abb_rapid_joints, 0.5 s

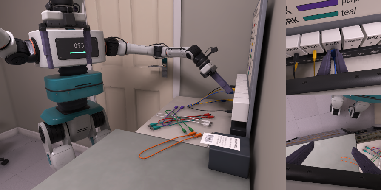R joints 131 36 -96 109 -53 96 -107, 350 -129 1133, 0 0 -100, 0 100 0, 128. L joints 68 67 -68 85 52 -56 45, 648 513 952, 67 23 -71, 33 -94 0, 15. Torso joints 352. Base. Camera 1013 -391 1193, -71 65 -27, 68 73 -4
T_ROB_R: MoveAbsJ [130.6,36.2,-96.0,109.1,-53.2,96.5,-106.6], vmax, fine, tool0;
T_ROB_R: g_MoveTo 128.0;
T_ROB_L: MoveAbsJ [68.0,66.6,-67.7,84.7,51.5,-55.9,45.0], vmax, fine, tool0;
T_ROB_L: g_MoveTo 14.9;
Set_torso [352.4];
Set_base [0.0,0.0,0.0];

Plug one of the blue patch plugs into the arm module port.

T_ROB_R: MoveAbsJ [130.5,36.1,-96.0,108.9,-53.2,96.5,-106.7], vmax, fine, tool0;
T_ROB_L: MoveAbsJ [68.5,64.7,-67.5,81.4,51.5,-55.3,43.5], vmax, fine, tool0;
T_ROB_L: g_MoveTo 0.0;
Set_base [0.1,0.1,0.0];
